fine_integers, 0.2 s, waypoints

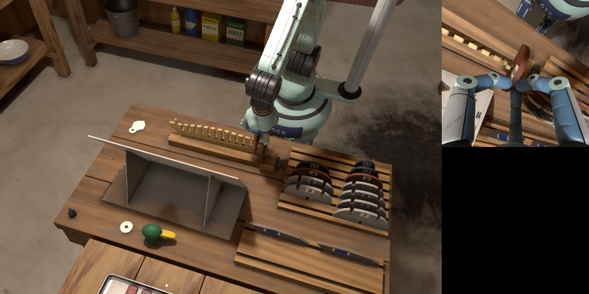R 300 -58 1012, -24 2 -97, 1 100 2, 5, tips 0 -14 132, 7 5 132, -7 5 131. Base. Camera 1077 29 1882, -61 -17 -77, -29 96 2
30011,-5758,101215,-45,-28978,-269,543,0,-1439,13224,693,526,13153,-733,531,13114,0,0,0

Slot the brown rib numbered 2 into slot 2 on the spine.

30020,-5762,99015,-48,-29006,-263,0,0,-391,12466,595,-274,12825,-734,-270,12884,2,5,0
